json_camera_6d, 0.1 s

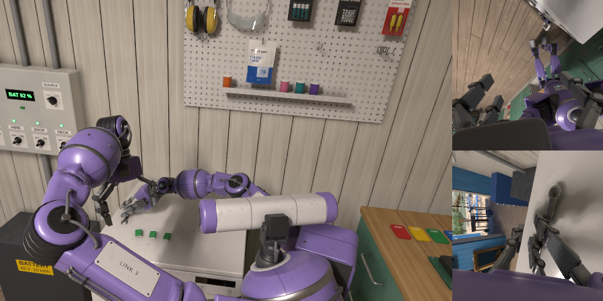R -452 259 1357, -83 45 33, 54 79 27, 18. L -271 183 862, 16 98 15, 78 -22 59, 128. Camera 845, 6 -91 -41
{"right": {"position": [-0.452, 0.259, 1.357], "rotation": [0.143, -0.407, 0.902, 0.542, 0.795, 0.272], "gripper": 0.018}, "left": {"position": [-0.271, 0.183, 0.862], "rotation": [-0.610, -0.028, 0.792, 0.777, -0.218, 0.591], "gripper": 0.128}}

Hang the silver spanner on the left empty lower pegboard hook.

{"right": {"position": [-0.431, 0.261, 1.359], "rotation": [0.140, -0.405, 0.903, 0.545, 0.793, 0.271], "gripper": 0.019}, "left": {"position": [-0.271, 0.183, 0.862], "rotation": [-0.610, -0.028, 0.792, 0.777, -0.217, 0.591], "gripper": 0.128}}
